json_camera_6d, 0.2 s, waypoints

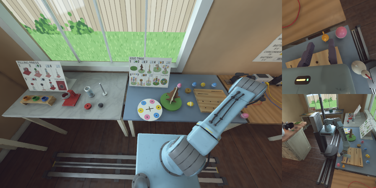R 847 97 763, 69 57 45, -22 76 -62, 41. Base. Head 2 53. Camera 776, 0 -61 -80
{"arm": {"position": [0.847, 0.097, 0.763], "rotation": [0.694, -0.326, -0.642, -0.216, 0.757, -0.617], "gripper": 0.041}, "base": [0.000, 0.000, 0.000], "head": [0.035, 0.920]}

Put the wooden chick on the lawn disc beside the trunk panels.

{"arm": {"position": [0.871, 0.112, 0.782], "rotation": [0.676, -0.303, -0.672, -0.250, 0.763, -0.596], "gripper": 0.041}, "base": [0.000, 0.000, 0.000], "head": [0.034, 0.920]}
